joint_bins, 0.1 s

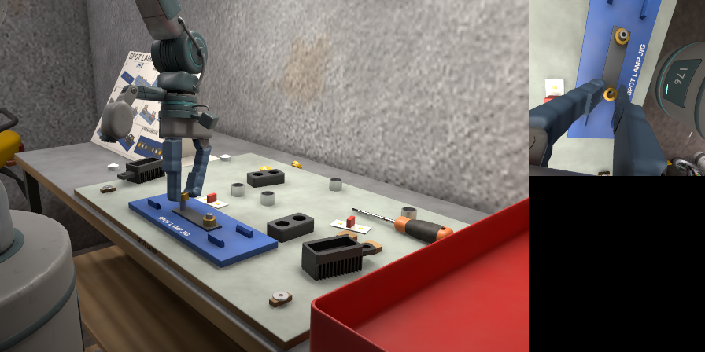R joints -11 24 127 -12 43 -64, 391 37 64, -20 -18 -96, -98 10 18, 19. Torso joints 133. Base. Camera -63 -675 362, 65 70 -30, 73 -68 0

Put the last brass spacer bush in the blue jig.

133 127 130 137 124 115 39 128 128 128 128
